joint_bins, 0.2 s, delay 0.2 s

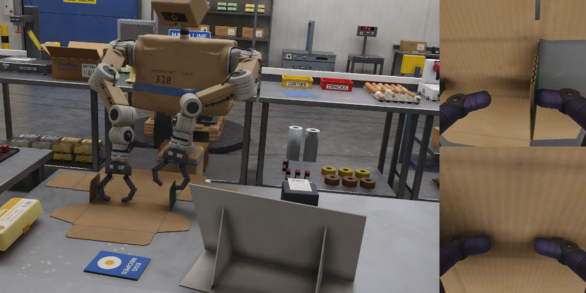R joints 81 -4 -124 49 -47 -3 59, 528 -112 3, 31 1 -95, -4 100 0, 40, tips 0 -28 130, 0 28 130. L joints 83 6 -107 73 -55 -14 67, 482 62 57, 29 -16 -94, 1 99 -17, 41, tips 0 29 130, 0 -28 131. Torso joints 547. Base. Camera 1950 437 693, -95 -13 -30, -15 99 6

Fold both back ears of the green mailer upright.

128 128 128 128 128 128 128 82 128 128 128 128 128 128 119 113 124 106 135 128 122 81 128 128 128 128 128 128 128 128 128 128
